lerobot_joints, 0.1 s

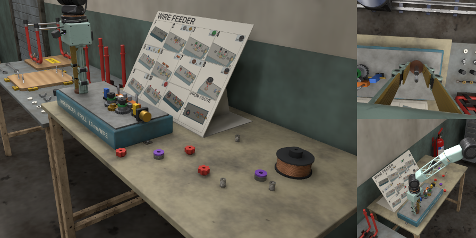R joints -38 57 70 0 53 43, 795 598 918, 0 0 -100, 9 100 0, 47. Torso joints 157. Base. Camera 309 -644 1308, 57 73 -38, 79 -61 1
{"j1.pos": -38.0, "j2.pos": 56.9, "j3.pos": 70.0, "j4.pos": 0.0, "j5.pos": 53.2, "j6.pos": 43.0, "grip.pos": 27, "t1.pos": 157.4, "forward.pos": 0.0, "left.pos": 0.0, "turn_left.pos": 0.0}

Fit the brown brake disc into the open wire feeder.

{"j1.pos": -38.0, "j2.pos": 56.9, "j3.pos": 70.0, "j4.pos": 0.0, "j5.pos": 53.2, "j6.pos": 43.0, "grip.pos": 36, "t1.pos": 157.3, "forward.pos": 0.0, "left.pos": 0.0, "turn_left.pos": 0.0}
